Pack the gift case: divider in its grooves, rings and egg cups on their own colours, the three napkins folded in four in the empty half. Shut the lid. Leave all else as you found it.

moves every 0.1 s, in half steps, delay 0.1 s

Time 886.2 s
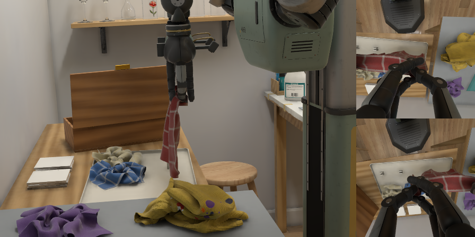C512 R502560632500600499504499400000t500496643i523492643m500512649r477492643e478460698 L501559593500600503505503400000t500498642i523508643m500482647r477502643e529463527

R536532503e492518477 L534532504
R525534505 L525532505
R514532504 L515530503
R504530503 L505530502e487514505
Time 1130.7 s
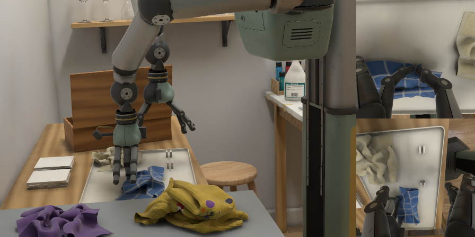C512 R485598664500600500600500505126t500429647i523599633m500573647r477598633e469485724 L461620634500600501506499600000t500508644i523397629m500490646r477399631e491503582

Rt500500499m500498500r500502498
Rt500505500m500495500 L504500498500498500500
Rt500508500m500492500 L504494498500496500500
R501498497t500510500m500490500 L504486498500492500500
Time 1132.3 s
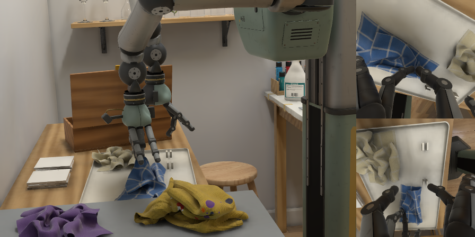C512 R482599662500600500600500505060t500454645i523599633m500532646r477602629e469485722 L468605631500600500462500593000t500509644i523397629m500491646r477399631e492496572

R496504493t500509500 L520482491500476500500
R496504493t500510500 L523484492500476500500
R495504491t500502500m500496500 L523486492500474500500
R495504491t500506499i500502498m500488498r500497503 L523490492500474500500
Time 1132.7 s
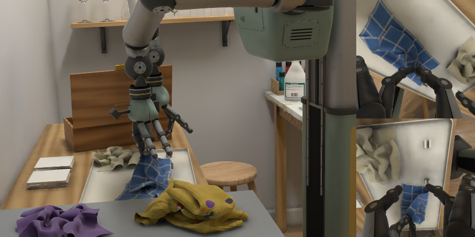C512 R481600661500600500600500505047t500464645i523599633m500529646r477602629e468486720 L473602629500600500445500584000t500509644i523397629m500491646r477399631e493495567

R497504490t500502500i500504496m500500501r500501500 L522492490499474498500
R497504490i500504496m500502500 L523490492499476498500
R497506490t500503500i500504496m500506501r500501499 L525490491500476500500
R498506492t500503500 L525490491498474501500
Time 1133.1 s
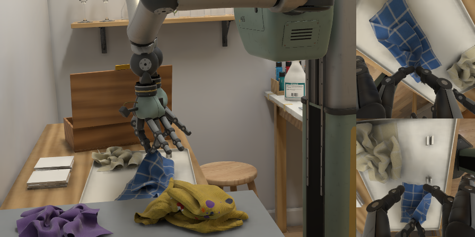C512 R479601659500600500600500505040t500467645i523598633m500525647r477603629e468487718 L477600628500600500430500571000t500509644i523397629m500491646r477399631e494496564

R498504492i500506494r500501499 L525490491500474500500e504494491
R497504490 L523490492500474500500e503498485
R497506490r500503497 L522492490500474500500e504500486
R498506492i500504496 L523492492500476500500e504506486
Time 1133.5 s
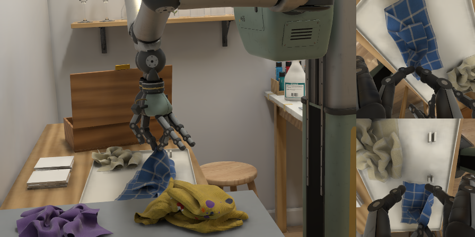C512 R478603657500600500600500505040t500470645i523599633m500527647r477601631e467488716 L482598626500600500417500556000t500509644i523397629m500491646r477399631e494495561

R498504492 L521492493500476500500e504502491
R498506492i500504496 L523496492500476500500e503488496
R498504492i500504496 L521496493500478500500e502480499
R498504492 L519498492500478500500e503490496
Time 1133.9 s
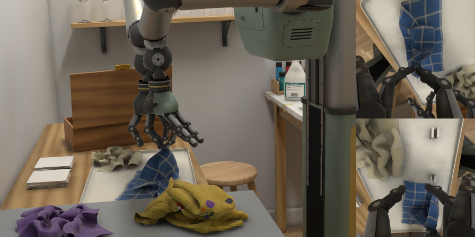C512 R477604655500600500600500505040t500470645i523599633m500528647r477601631e467489715 L486597625500600500408500540000t500509644i523397629m500491646r477399631e495495559

R499502494 L518500495500478500500e502500495
R499502494i500504496 L515500494500478500500
R499504494 L517502493500480500500
R500504496 L517502493500480500500
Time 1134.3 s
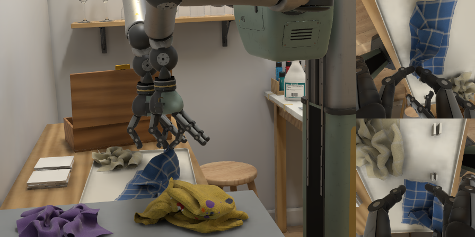C512 R477605654500600500600500505040t500470645i523598633m500528647r477601631e466490713 L490597623500600500403500524000t500509644i523397629m500491646r477399631e496493558

R500500496i500504496 L516502496500478500500
R500500496 L517502498500478500500
L516502496500480500500
R501500497 L513500495498482501500
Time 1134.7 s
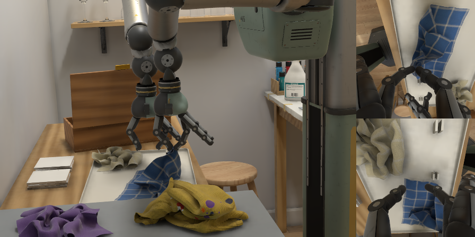C512 R476606653500600500600500505040t500470645i523598633m500528647r477601631e466491712 L493598622500600500400500508000t500509644i523397629m500491646r477399631e496495556

Ri500504496 L513500495498484501500
R502500499 L510500497500490500500
R502500499 L506500499500494500500
Ri500506494
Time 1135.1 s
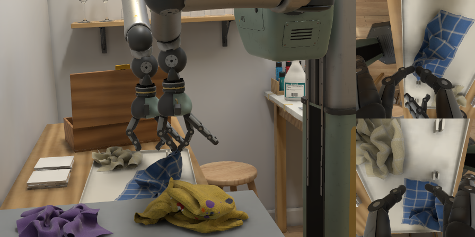C512 R476606653500600500600500505040t500470645i523598633m500528647r477601631e466491712 L495598621500600500400500497000t500509644i523397629m500491646r477399631e496496555

hold
hold
Ri500504496
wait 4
Ri500504496
hold
hold
hold
Ri500504496
hold
hold
R502502499500502500500
R503504496500504500500i500506494
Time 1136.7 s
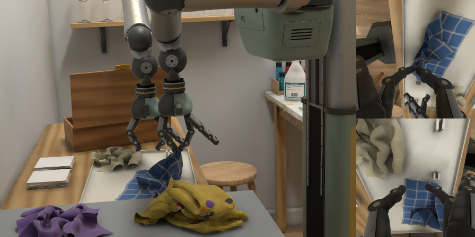C512 R476606653500600500600500505040t500470645i523598633m500528647r477601631e466491712 L495598622500600499400500496000t500509644i523397629m500491646r477399631e496496556

R502510495500506500500
R502514492500510500500i500504496
R503518489500514500500i500504496
R502522487500516500500
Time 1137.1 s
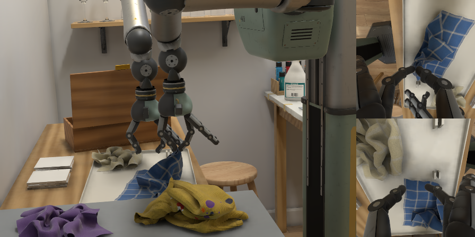C512 R476609652500600500600500500040t500470645i523599632m500528647r477601631e466493711 L495598622500600499400500496000t500509644i523397629m500491646r477399631e496496556

R501524486500516500500i500504496
R501524486499516498500
R502522490499512498500
R502520492500510500500
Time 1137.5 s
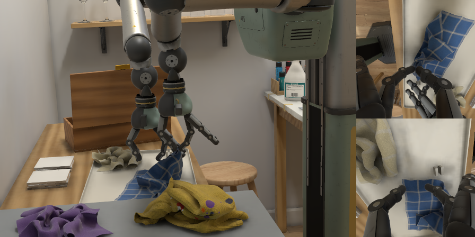C512 R476614649501600500599499488040t500470645i523598633m500528647r477601631e465498708 L495598621500600500400500496000t500509644i523397629m500491646r477399631e496496556

R503518494i500504496
R503518496498504501500
R502516499
R500512500
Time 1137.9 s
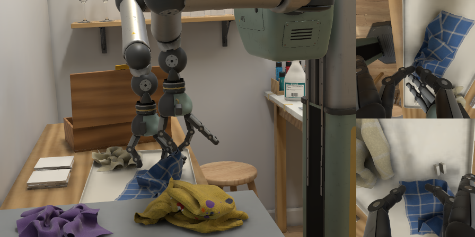C512 R476619647501600500599499483040t500470645i523598633m500528647r477601631e465502706 L495598621500600500400500496000t500509644i523397629m500491646r477399631e496496556

R502506499i500506494
R503502501
R503500501i500504496
Ri500504496
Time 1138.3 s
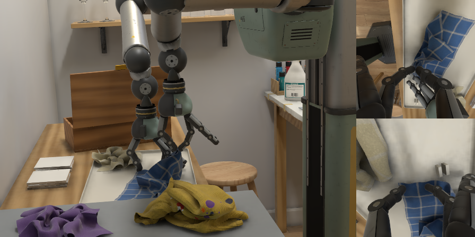C512 R476621647501600499598499483040t500470645i523599633m500528647r477601631e465503706 L495598622500600500400500496000t500509644i523397629m500491646r477399631e496496556

hold
Ri500504496
hold
R502500499
R502502499
Ri500504496
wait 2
R501504502m500501500
R503506501i500506494
hold
Ri500504496
Rt500501500i500504496
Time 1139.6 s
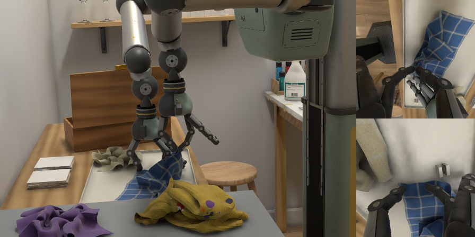C512 R476621647501600499598499483040t500470645i523598633m500528646r477601631e466504706 L495598622500600500400500496000t500509644i523397629m500491646r477399631e496496556

hold
Rt500509500i500503498m500496501
Rt500508501
Rt500508501
R501506502t500508501m500495501
Rt500509500m500495501e500498491
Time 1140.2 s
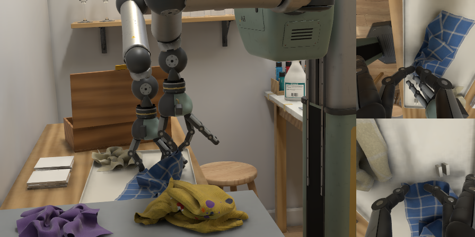C512 R476621647501600499598499483030t500477645i523601631m500525647r477601631e466504706 L495598622500600500400500496000t500509644i523397629m500491646r477399631e496497556

Rt500510499m500495500
Rt500510499m500494500
Rt500510498m500494500
Rm500494500
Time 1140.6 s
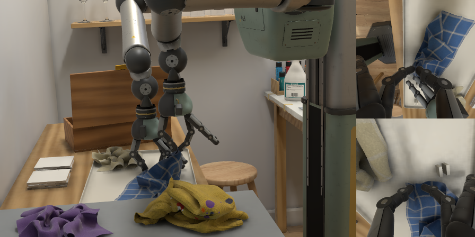C512 R476621647501600499598499483013t500488645i523601631m500518646r477601631e465502705 L495598621500600500400500496000t500509644i523397629m500491646r477399631e496496556

Rt500505499m500494500
Rm500494500
Rm500494500
Rm500494499
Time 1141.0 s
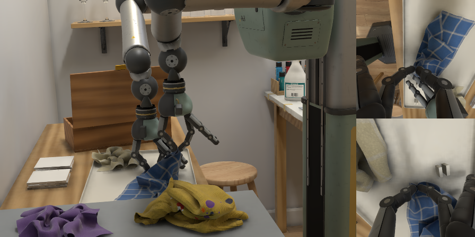C512 R476621647501600499598499483000t500493643i523601631m500511646r477601631e465503705 L495598621500600500400500496000t500509644i523397629m500491646r477399631e496496556

Rm500493499
hold
R501502502501502502500
R503490501501510502500 L502498499
R504474498500518500500m500495498 L503498496
R507464496500522500500 L503498496
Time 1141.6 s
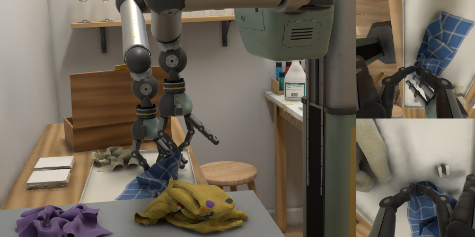C512 R476620647501600500598499480000t500492644i523601631m500509646r477601631e465502705 L495598621500600500400500496000t500509644i523397629m500491646r477399631e496496556

R510462497501524502500 L504498495
R510460497501528502500 L502496492
R511458494500530500500 L503494489
R512460493500532500500 L502494487
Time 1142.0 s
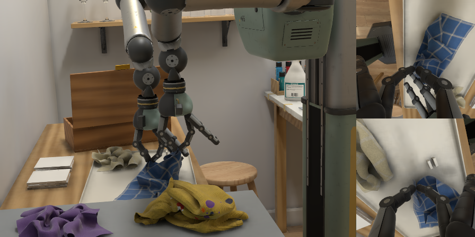C512 R477612647500600500592500462000t500492644i523601631m500509646r477601631e465499707 L495598620500600500400500496000t500509644i523397629m500491646r477399631e497496554

R512460493500534500500 L502494487
R514460492500534500500 L501492486
R515460494499534498500 L503492485
R517460493501534497500 L504490482
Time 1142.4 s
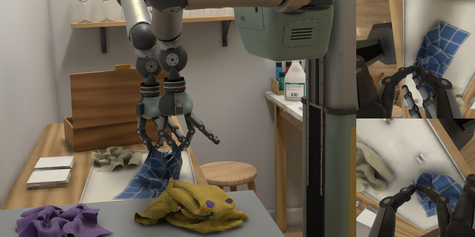C512 R480604645500600500580500440000t500492644i523601631m500509646r477601631e465495708 L496596617500600500400500496000t500509644i523397629m500491646r477399631e498495551

R517458493501534497500e502480495 L505486479
R519458490501532497500e502476490 L505478475501500497500e513468477
R524462489503532496500 L505474470502498495500e516452475
R525462487503532496500 L505468468500498496500e519456472
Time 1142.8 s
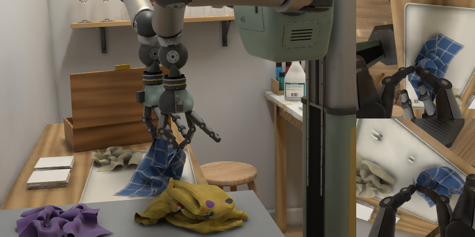C512 R483595644502600500563499422000t500492644i523601631m500509646r477601631e466491707 L496594613501600500400501496000t500509644i523397629m500491646r477399631e500491547

R529462487502532495500e502472487 L506466465499500494500e521470471
R529460487501532493500e504460486 L506464465501502493500
R527462488501532493500e505466488 L506464465501500493500
R527460488502530492500 L508460464501500493500
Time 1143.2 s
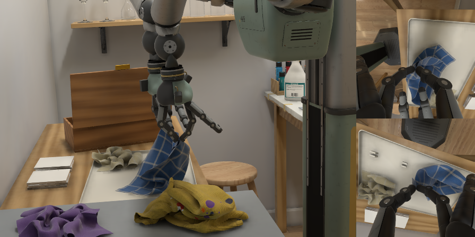C512 R488587641505600501542498409000t500492644i523601631m500509646r477601631e466485704 L497586605505600500400505496000t500509644i523397629m500491646r477399631e505483540

R528458489502528492500 L509458466500500491500e529460473
R531454490502524490500e509462495 L510454468499500489500e529448482
R532452492502520487500e512454496 L512450471501500488500e529456482
R530448493504518486500e507468501 L514446472500500487500e528466480
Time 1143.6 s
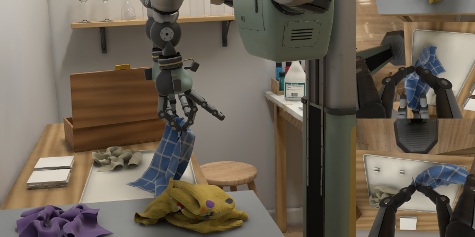C512 R495578638511599501521498402000t500492644i523601631m500509646r477601631e467478703 L499577598511599501401511496000t500509644i523397629m500491646r477399631e511475534

R530448493503516485500e506480506 L515444474499500485500e525468484
R530448493503514485500 L514444475500498484500e528454494
R528450494503514485500 L515448476500498484500e528452497
R519468497502510490500 L510466485
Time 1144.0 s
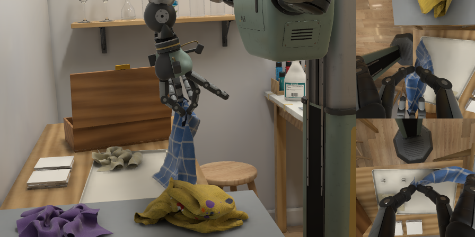C512 R501567636522598501509499400000t500492644i523601631m500509646r477601631e469472704 L502566591522598501403522495000t500509644i523397629m500491646r477399631e518466530

R509488500
L501498502
hold
hold
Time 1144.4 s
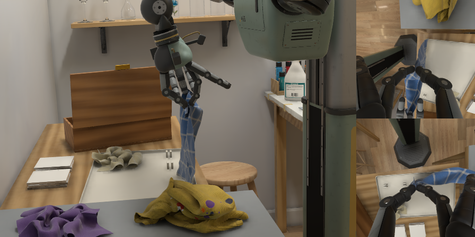C512 R503563636526597501505500400000t500492644i523601631m500509646r477601631e469471705 L503561589526597501403526495000t500509644i523397629m500491646r477399631e521463530

hold
R504498503
R503500505 L504500503
R502500504
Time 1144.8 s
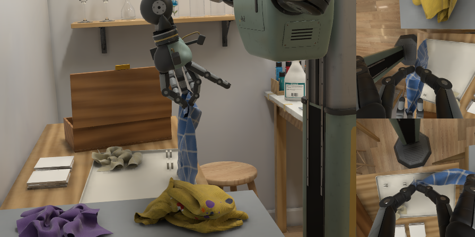C512 R503563636526597501505500400000t500492644i523601631m500509646r477601631e469471705 L503561589526597501403526495000t500509644i523397629m500491646r477399631e520463530

hold
hold
hold
hold
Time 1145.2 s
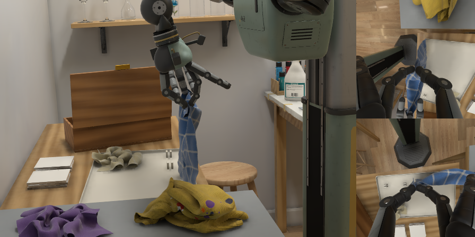C512 R503563636526597501505500400000t500492644i523601631m500509646r477601631e469471705 L503562590526597501403526495000t500509644i523397629m500491646r477399631e520463530

hold
hold
hold
hold
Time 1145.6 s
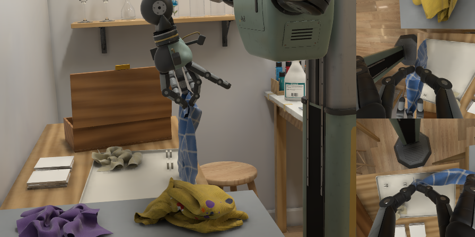C512 R503563636526597501505500400000t500492644i523601631m500509646r477601631e469471705 L503562590526597501403526495000t500509644i523397629m500491646r477399631e520463530

hold
hold
hold
hold
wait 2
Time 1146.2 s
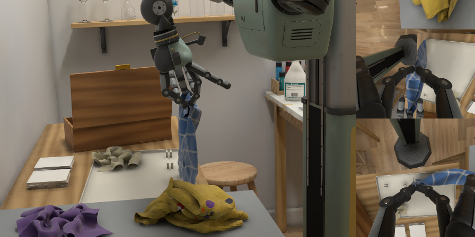C512 R503563636526597501505500400000t500492644i523601631m500509646r477601631e469471705 L503562590526597501403526495000t500509644i523397629m500491646r477399631e520463530

hold
hold
hold
hold
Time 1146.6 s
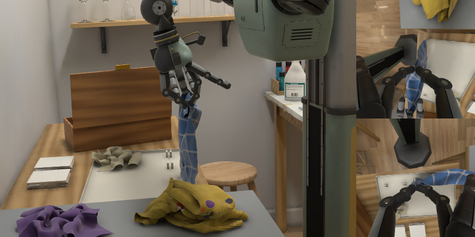C512 R503563636526597501505500400000t500492644i523601631m500509646r477601631e469471705 L503562590526597501403526495000t500509644i523397629m500491646r477399631e520463530

hold
hold
hold
hold
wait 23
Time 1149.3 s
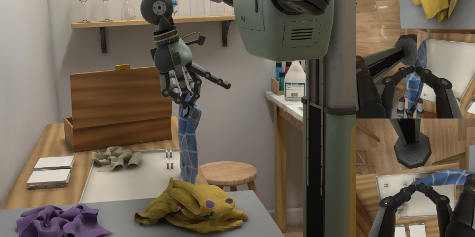C512 R503563636526597501505500400000t500492644i523601631m500509646r477601631e469471705 L503562590526597501403526495000t500509644i523397629m500491646r477399631e520463530

hold
hold
hold
hold
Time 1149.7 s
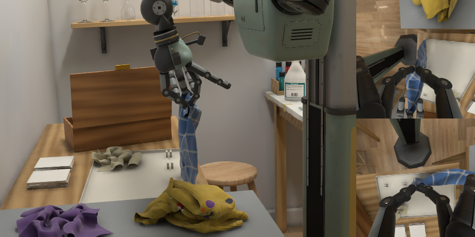C512 R503563636526597501505500400000t500492644i523601631m500509646r477601631e469471705 L503562590526597501403526495000t500509644i523397629m500491646r477399631e520463530

hold
hold
hold
hold
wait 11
